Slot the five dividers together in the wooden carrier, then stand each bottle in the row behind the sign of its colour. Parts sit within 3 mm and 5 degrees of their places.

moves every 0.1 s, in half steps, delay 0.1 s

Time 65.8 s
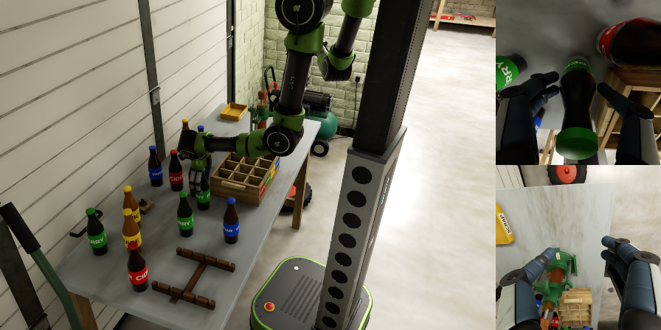C534 R568701725500600500595500469068t500457645i512542647m488542647e595645634 L466735558500600500535500594057t500537645i512463646m488464647e535651510

hold
hold
L502502499t500496500i500504500m500504500
Lt500495500i500505500m500505500
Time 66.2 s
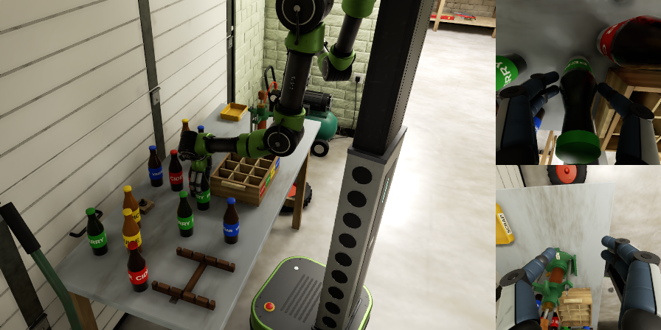C534 R568701725500600500595500469068t500457645i512542647m488542647e595645634 L466735558500600500535500594056t500537645i512464646m488464647e535651510

L502502499m500505500
Lt500499500i500505500m500505500
Lt500496500i500503500m500503500
Lt500485497i500511498m500511498
Lt500475493i500518496m500518496
L499498498t500473490i500521494m500521494
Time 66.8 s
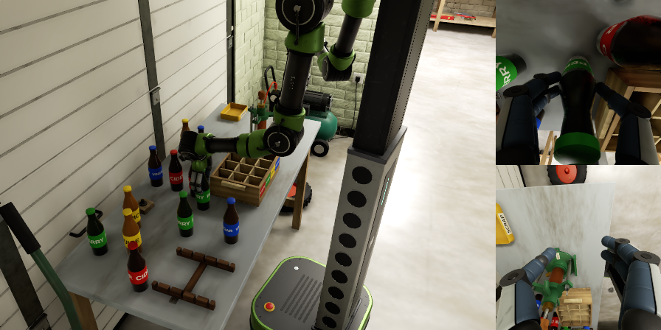C534 R568701725500600500595500469068t500457645i512542647m488542647e595645634 L466736558500600500535500594047t500533645i512468646m488468647e535651510

L499484498t500473491i500522494m500522494
L501464497i500523494m500523494
L506428498
L516396498
